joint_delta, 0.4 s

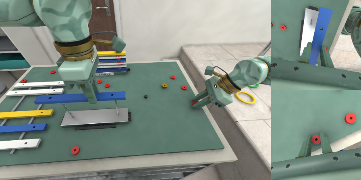R joints 121 73 -124 115 -87 60 -61, 457 -281 29, 13 46 -88, 97 -25 1, 24. L joints 124 31 -94 115 -100 109 -42, 395 96 180, -6 0 -100, -100 0 6, 24. Torso joints 269. Base. Head -4 46. Camera 175 -5 424, 69 -5 -73, -7 -100 0

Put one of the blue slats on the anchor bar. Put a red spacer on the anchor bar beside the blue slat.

R500500500500500500500495 L499490488465494501472491 B500500500
